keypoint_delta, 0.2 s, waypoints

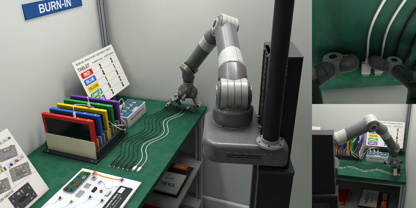R 138 847 1760, -3 98 19, -91 -11 41, 13, tips 0 -19 158, 30 124 157, 0 17 160, -30 125 157. Base. Camera 854, -2 41 91, 100 6 0

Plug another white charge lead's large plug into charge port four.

R504501497504501499496500503t500500500i500500500m500500500r500500500 B500500500
